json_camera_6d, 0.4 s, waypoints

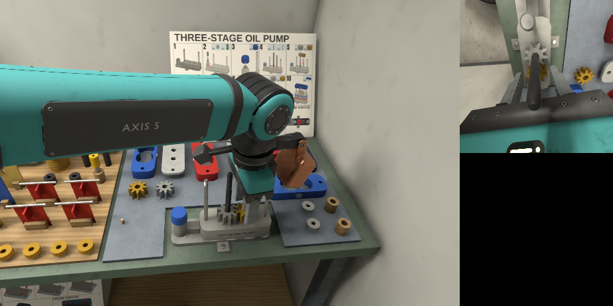R 30 105 582, -6 78 62, -29 -61 74, 51. Camera 512, 5 -78 -63
{"arm": {"position": [0.030, 0.105, 0.582], "rotation": [-0.956, 0.137, -0.259, -0.288, -0.612, 0.736], "gripper": 0.051}}

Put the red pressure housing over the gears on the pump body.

{"arm": {"position": [0.034, 0.041, 0.537], "rotation": [-0.965, 0.115, -0.234, -0.254, -0.617, 0.745], "gripper": 0.051}}
